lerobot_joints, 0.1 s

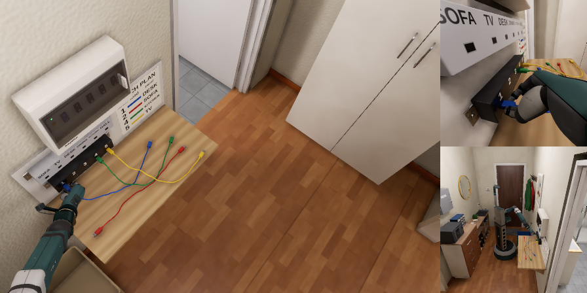R joints 91 51 80 -10 62, 87 -780 116, 52 -55 -65, -71 -70 2, 2, tips 14 34 124, 17 59 126, 6 45 62. Torso joints 614. Base. Camera -324 -263 1373, -14 -47 -87, -99 9 11
{"j1.pos": 90.8, "j2.pos": 50.9, "j3.pos": 79.9, "j4.pos": -10.0, "j5.pos": 61.8, "grip.pos": 2, "thumb_x.pos": 14.0, "thumb_y.pos": 34.3, "thumb_z.pos": 123.5, "index_x.pos": 17.3, "index_y.pos": 58.6, "index_z.pos": 125.6, "middle_x.pos": 6.3, "middle_y.pos": 44.9, "middle_z.pos": 62.4, "t1.pos": 613.8, "forward.pos": 0.0, "left.pos": 0.0, "turn_left.pos": 0.0}

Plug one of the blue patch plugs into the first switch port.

{"j1.pos": 90.8, "j2.pos": 50.9, "j3.pos": 79.9, "j4.pos": -10.0, "j5.pos": 61.8, "grip.pos": 0, "thumb_x.pos": 18.0, "thumb_y.pos": 61.7, "thumb_z.pos": 111.7, "index_x.pos": 20.8, "index_y.pos": 29.8, "index_z.pos": 111.2, "middle_x.pos": 6.3, "middle_y.pos": 45.2, "middle_z.pos": 63.3, "t1.pos": 613.8, "forward.pos": 0.0, "left.pos": 0.0, "turn_left.pos": 0.0}
